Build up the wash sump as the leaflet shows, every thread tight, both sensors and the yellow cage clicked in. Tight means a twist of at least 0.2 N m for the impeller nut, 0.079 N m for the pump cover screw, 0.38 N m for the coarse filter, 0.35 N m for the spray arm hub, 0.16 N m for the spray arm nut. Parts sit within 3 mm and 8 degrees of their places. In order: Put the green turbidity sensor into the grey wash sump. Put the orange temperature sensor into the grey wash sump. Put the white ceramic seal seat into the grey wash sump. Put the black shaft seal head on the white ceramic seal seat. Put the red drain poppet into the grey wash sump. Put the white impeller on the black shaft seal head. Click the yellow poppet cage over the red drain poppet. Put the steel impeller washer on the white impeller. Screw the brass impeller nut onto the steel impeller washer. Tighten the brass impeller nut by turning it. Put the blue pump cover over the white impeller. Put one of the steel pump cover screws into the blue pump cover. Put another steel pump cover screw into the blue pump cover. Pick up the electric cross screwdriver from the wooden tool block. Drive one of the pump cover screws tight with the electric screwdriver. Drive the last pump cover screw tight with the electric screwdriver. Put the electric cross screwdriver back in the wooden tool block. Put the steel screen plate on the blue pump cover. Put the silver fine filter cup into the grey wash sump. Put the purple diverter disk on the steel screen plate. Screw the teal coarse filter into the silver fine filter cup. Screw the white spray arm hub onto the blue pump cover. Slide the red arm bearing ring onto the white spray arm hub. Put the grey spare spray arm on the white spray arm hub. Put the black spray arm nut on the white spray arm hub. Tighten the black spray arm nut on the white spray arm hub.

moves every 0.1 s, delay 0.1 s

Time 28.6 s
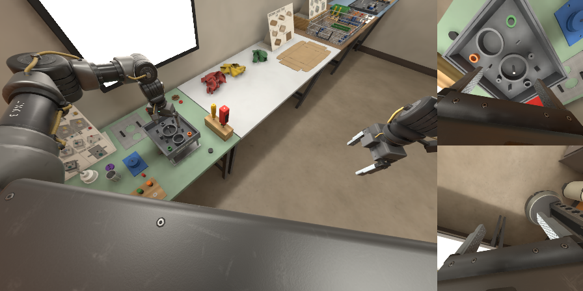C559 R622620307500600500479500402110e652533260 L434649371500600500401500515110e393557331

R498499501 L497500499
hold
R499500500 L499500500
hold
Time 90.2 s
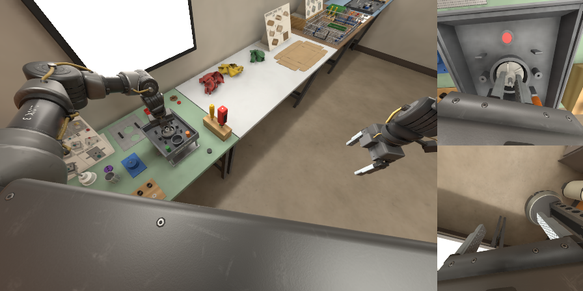C559 R622620308500600500479500402110e652533259 L429663371500600500588500547020e395563332

hold
L500500500500500500522
hold
hold
hold
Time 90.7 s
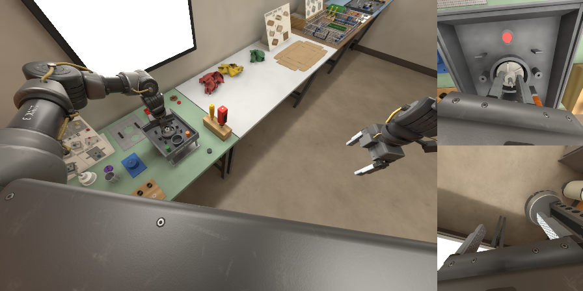C559 R622620308500600500479500402110e652533259 L429663371500600500588500547025e395563332

hold
L500500500
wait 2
L500497500
L500493500
L500486500
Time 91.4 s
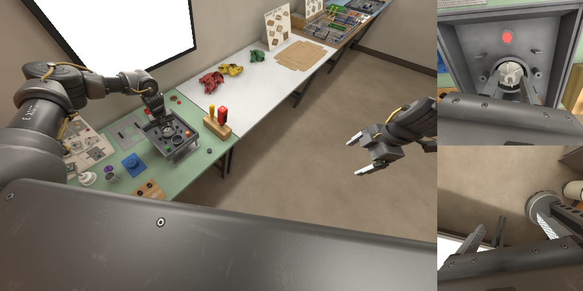C559 R622620308500600500479500402110e652533259 L429663371500600500588500547042e395563332

L500480499
L494478493500496500500
L483480481500490500500
L473484470500484500500
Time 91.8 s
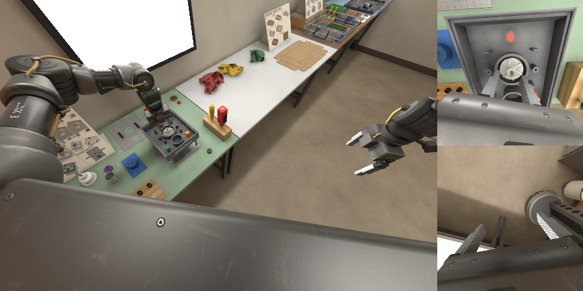C559 R621620308500600500479500402110e652533259 L427655369500600500587500550042e392558331

L468485464500481500500e459489474
L467485461499480500500
L467486460499480500500
L467489461499480500500
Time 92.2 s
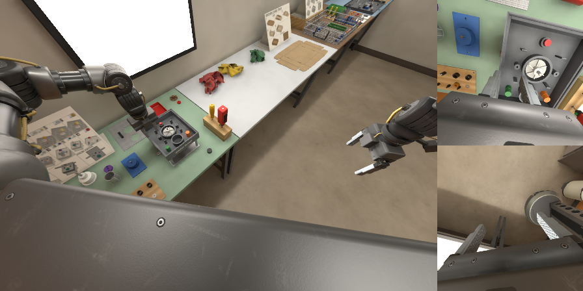C559 R622620308500600500479500402110e653533259 L415648355500600500570500571042e376554321

L467494461500480500500
L466502461500480500500
L466511461499480500500
L467517462499480499500
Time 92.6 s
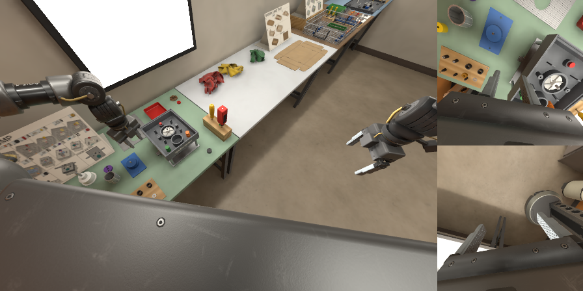C559 R622620308500600500479500402110e652533259 L401647339500600501548500588042e361553305

L469521464500480499500
L469523464500480500500
L470523464500480500500
L470523464500480500500
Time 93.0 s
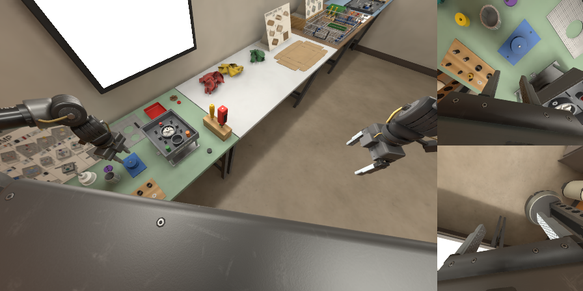C559 R622620308500600500479500402110e652533259 L390655326500600500524500597042e351556289

L470523464500480500500
L469523464500480500500
L469523464500480500500
L469522465500480500500
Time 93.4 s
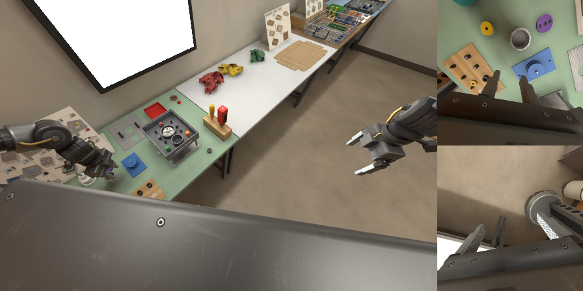C559 R622620308500600500479500402110e652533259 L377664311500600500495500600042e345557275

L469523464500480500500
L470523465500480500500
L471522465500481500500
L477522473500485500500
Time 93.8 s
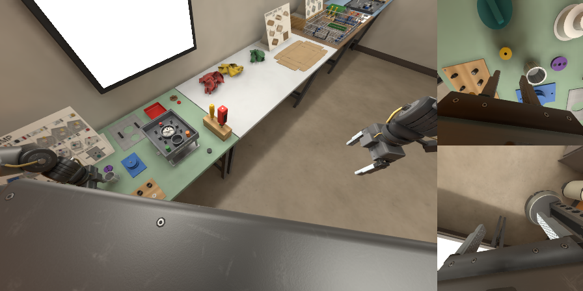C559 R622620308500600500479500402110e652533259 L363675295500600500464500593042e343555265

L487523485500491500500
L495520495
L500511500500499500500
L500504500
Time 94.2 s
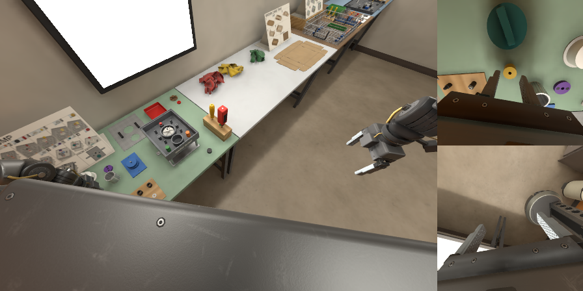C559 R622620308500600500479500402110e652533259 L358683289500600500454500589042e343557266

hold
hold
L501500500
hold
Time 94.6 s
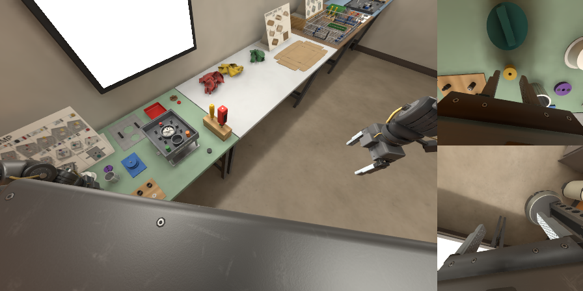C559 R622620308500600500479500402110e652533260 L358684289500600500453500588042e343558267

hold
L500500500
hold
hold
L501508500
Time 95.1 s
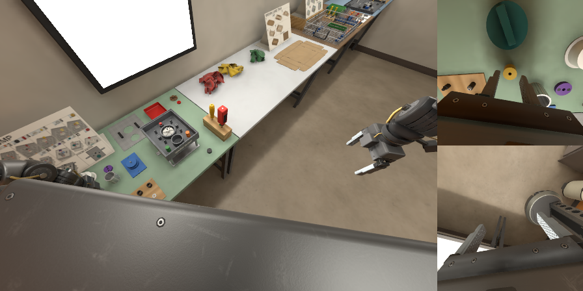C559 R622620308500600500479500402110e652533259 L358684289500600500453500588042e343558266

L501516501
L501519501
L500516500
L500509500
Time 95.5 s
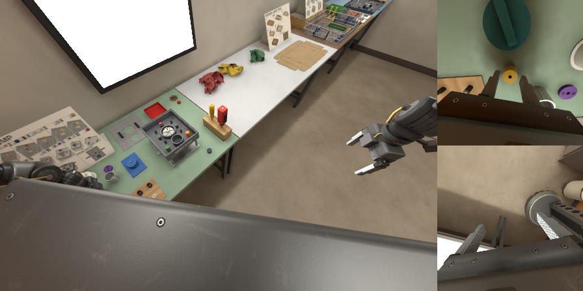C559 R622620308500600500479500402110e652533259 L359689289500600500453501589042e344561270

L500503499
hold
hold
hold
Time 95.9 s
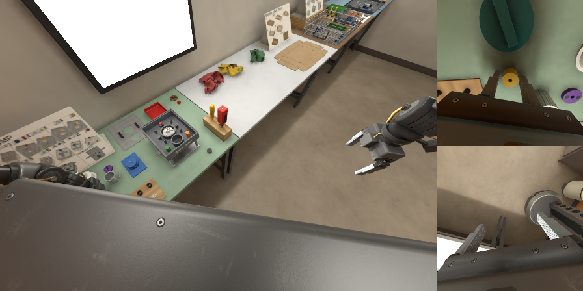C559 R622620308500600500479500402110e652533260 L359692289500600500453500588042e345563272

L500500501500500500460
L500500500500500500460
L500500500500500500460
hold
hold
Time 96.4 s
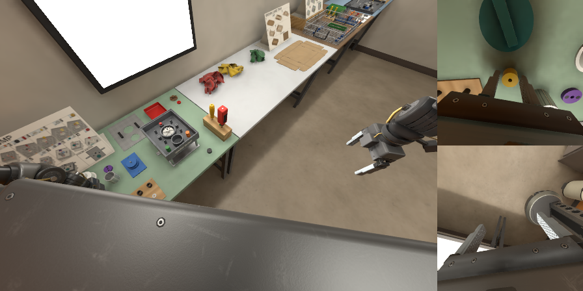C559 R622620308500600500479500402110e652533259 L359692289500600500453500588042e345563272

L500500500500500500463
hold
hold
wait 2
L502488503500498500500
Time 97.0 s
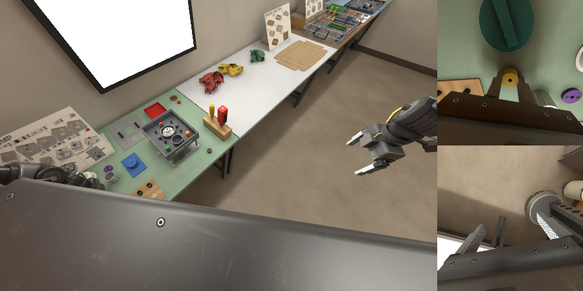C559 R622620308500600500479500402110e652533259 L359692289500600500453500588030e345563272

L505475509500495500500
L511466518500490500500
L517463526500486500500
L520461531500484500500
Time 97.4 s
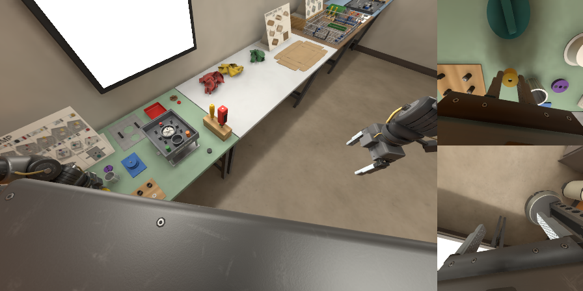C559 R622620308500600500479500402110e653533259 L361683293500600500447500585030e344559268

L520461534500483500500
L520461534499483500500
L520461533499483500500
L521461534500483500500
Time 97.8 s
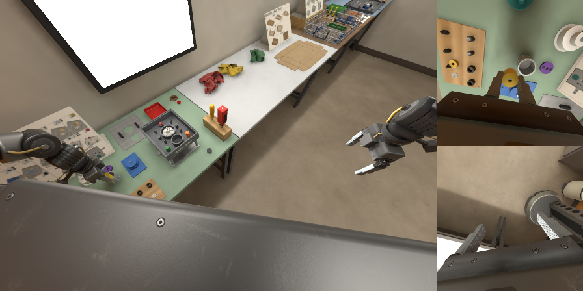C559 R622620308500600500479500402110e652533259 L370665308500600500427500568030e343555268

L521462535500483500500
L523468538499482500500
L526476542499483500500
L528487546499483500500e519502547
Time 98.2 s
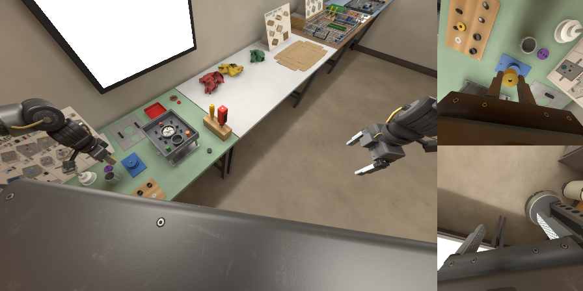C559 R622620308500600500479500402110e652533260 L377652320500600500414500551030e346555277

L529495548500483500500
L529500548500483500500
L529503547500483500500
L529503547501483500500
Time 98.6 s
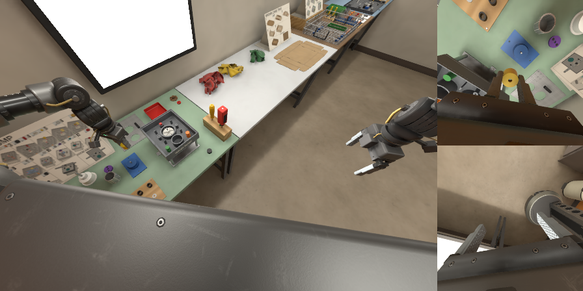C559 R622620308500600500479500402110e652533259 L390649341500600499403500526030e354557295

L529504547501483501500
L529504547500483501500e538503542
L529503547500483500500e540498540
L528503548501483500500e542499537
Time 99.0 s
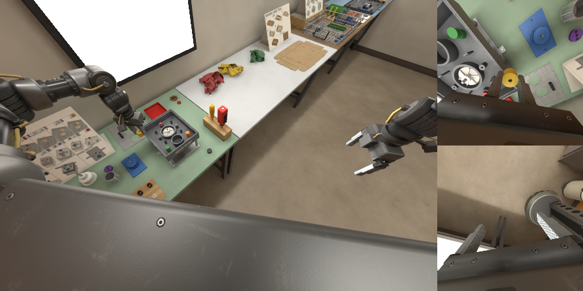C559 R622620308500600500479500402110e652533260 L402651361500600499400500502030e369560313

L528503547501483500500
L527504545501484500500
L524506540501486500500
L516512525501491500500
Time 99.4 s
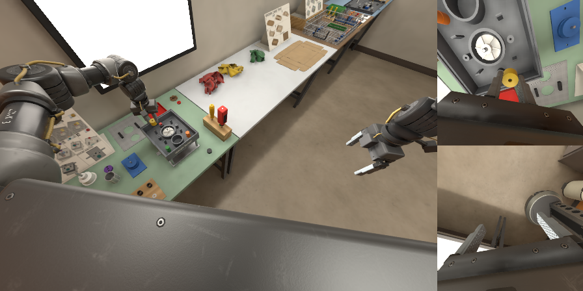C559 R622620308500600500479500402110e652533259 L413653380500600499402500478030e387561327

L507517510
L500515501500499501500
L498508500
L499504500500500500500
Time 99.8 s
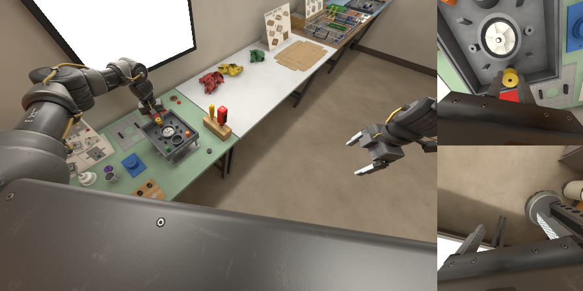C559 R622620308500600500479500402110e652533259 L416658384500600500404500473030e397565332

hold
hold
hold
hold
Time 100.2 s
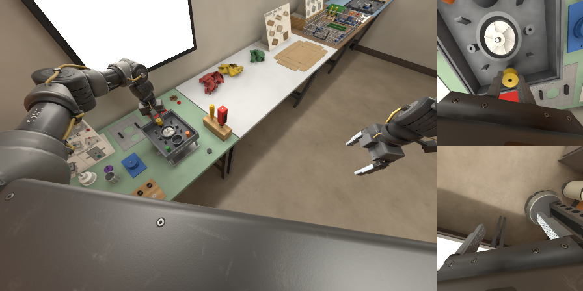C559 R622620308500600500479500402110e652533259 L416659384500600500404500473030e397566332

hold
hold
hold
hold
L500502500
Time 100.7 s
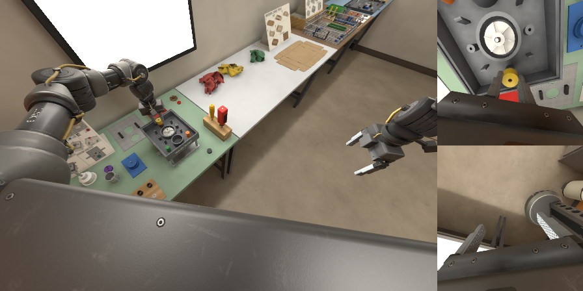C559 R622620308500600500479500402110e652533259 L416659384500600500404500473030e397566332

L499504500
L499506500
L500507500
L500509500
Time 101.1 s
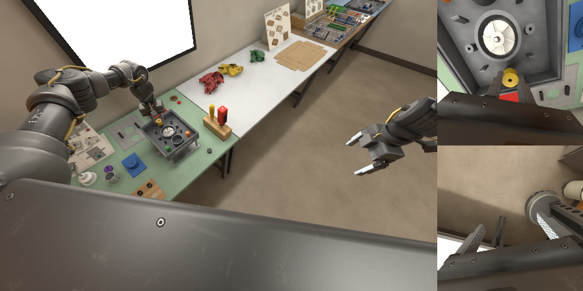C559 R622620308500600500479500402110e652533259 L416661384500600500404500473030e398567332

L500511500
L500513500
L500513500
L499509500
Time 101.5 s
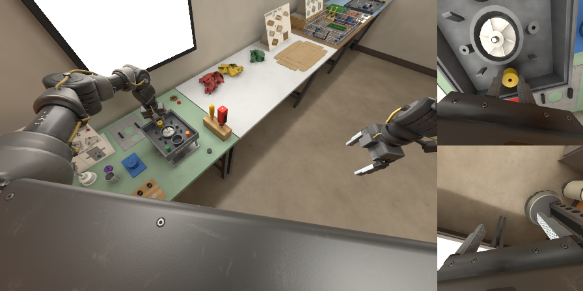C559 R622620308500600500479500402110e652533260 L416665385500600500404500473030e400570332

L499508499
hold
hold
hold
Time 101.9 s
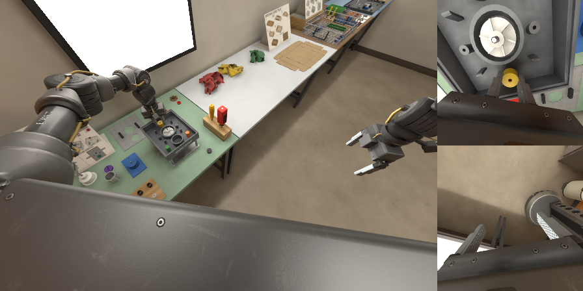C559 R621620308500600500479500402110e652534260 L416665385500600500404500473030e400570333

L499505499
L499502499
L499499499
L499497499
hold
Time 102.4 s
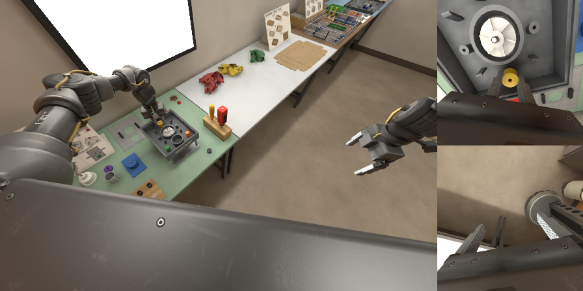C559 R622620308500600500479500402110e652533259 L416665384500600500404500473030e399570332

hold
L500498500500500500510
L500499500500500500508
hold
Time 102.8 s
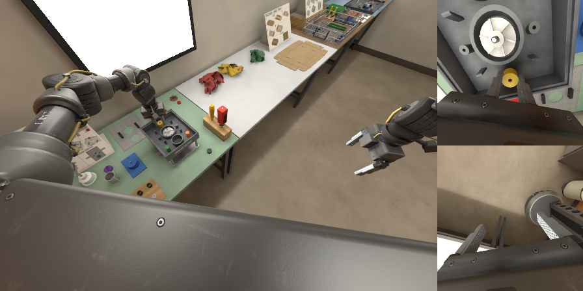C559 R622620308500600500479500402110e652533259 L416665384500600500404500473030e399570332

hold
L500497499
L500494499
L500489500
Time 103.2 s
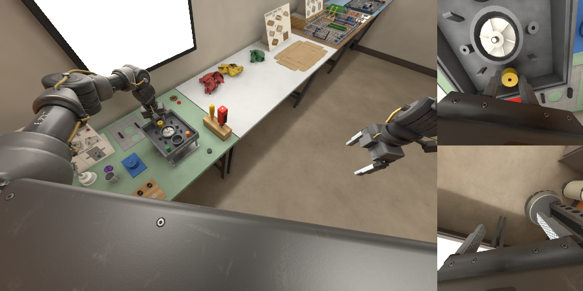C559 R622620308500600500479500402110e652533259 L416664384500600500404500473038e399570332

L499485497
L495483483500504500500e475486491
L489483466500507500500e458485481
L485482454500510500500e451486474
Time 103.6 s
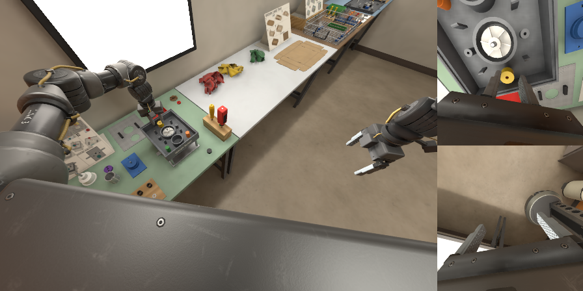C559 R621620308500600500479500402110e652533259 L414658380500600500403500476038e394566330

L484482447500511499500e450489468
L485484444500512499500e453490465
L488489443499512500500e461492467
L494499443499512500500e469498470
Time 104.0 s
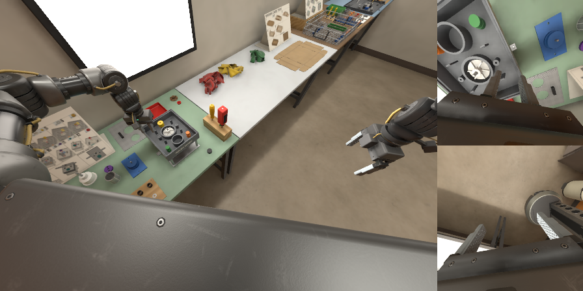C559 R622620308500600500479500402110e653534260 L410652362500600501401500489038e374561318

L500511443499512500500e476504474
L505521445499512500500
L508526447499512500500
L509529448499512499500
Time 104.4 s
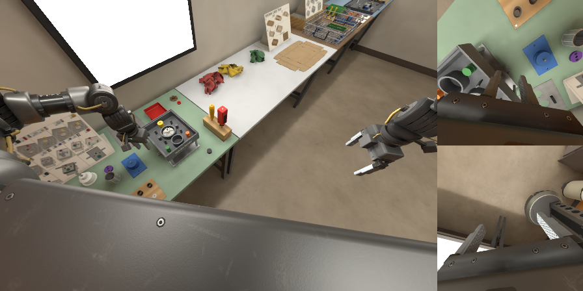C559 R622621308500600500479500402110e652534260 L409657337499600500400499508038e364562308

L509529449500512499500
L510529448500511500500
L510528449500511500500
L510529449500512500500e500520493
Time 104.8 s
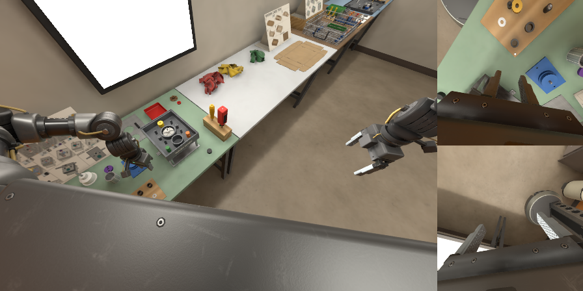C559 R622621308500600500479500402110e652534260 L413669316500600500403499524038e361569302

L510529450500512499500
L509527452500511499500
L508526456499510500500
L505526471500507500500
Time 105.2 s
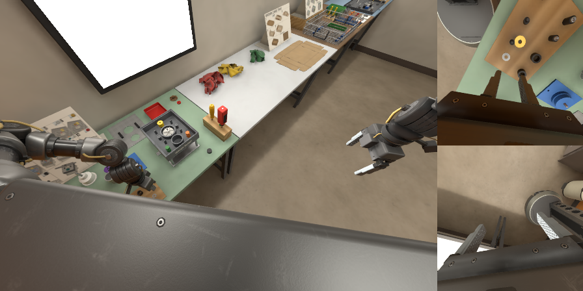C559 R622620308500600500479500402110e652533259 L417680295500600500408500540038e361578298

L503524488
L500516497500501500500
L500508500
hold
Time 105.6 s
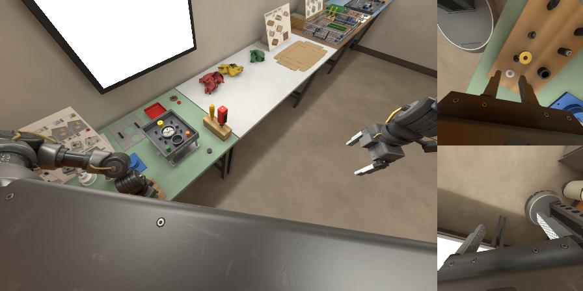C559 R622620308500600500479500402110e652533260 L418688290500600500410500544038e363585296

hold
L500500500
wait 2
L501509500
L501516501
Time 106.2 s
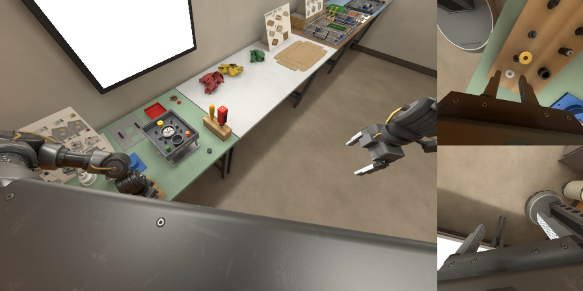C559 R622620308500600500479500402110e652533260 L418688290500600500410500544038e363586296

L500513501
hold
L500501500
hold
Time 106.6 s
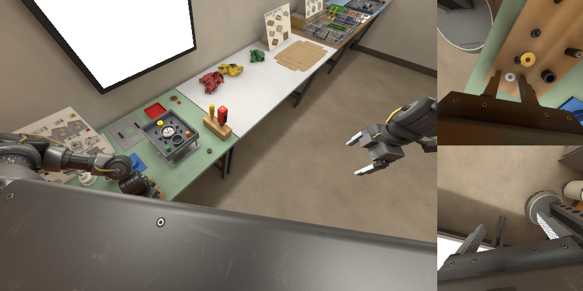C559 R622620308500600500479500402110e652533260 L418693291500600500410500544038e364588296

hold
L500501500500500500462
hold
hold
hold
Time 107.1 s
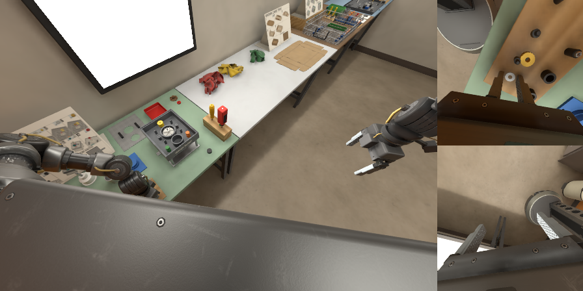C559 R622620308500600500479500402110e652533260 L418693291500600500410500544020e364588296

hold
hold
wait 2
L500488501
L500474505e497484507
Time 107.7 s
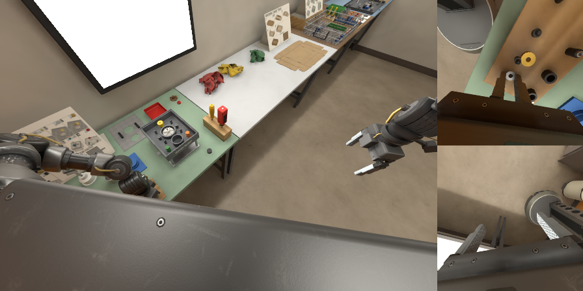C559 R622620308500600500479500402110e652533260 L418693291500600500410500544018e364588296

L502464516e498477514
L504461527
L505459535
L505457539
